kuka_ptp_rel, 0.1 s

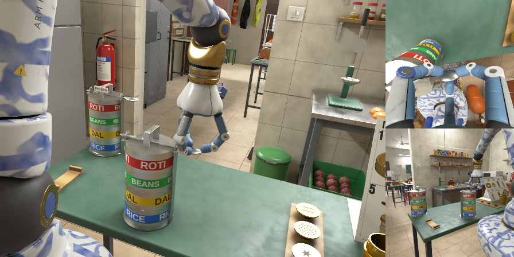R joints -24 11 -43 113 9 61 107, 419 -87 195, -3 3 -100, -64 -77 0, 27, tips 0 -22 133, 18 10 132, -19 11 133. Torso joints 496. Base. Camera -127 -288 474, 87 33 -37, 39 -92 9

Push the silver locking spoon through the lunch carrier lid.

PTP_REL {A1 -0.39, A2 0.03, A3 0.00, A4 0.02, A5 -0.58, A6 -0.07, A7 0.68}
GRIP(24.7)
SET_thumb({thumb_x 0.0, thumb_y -0.9, thumb_z 1.0})
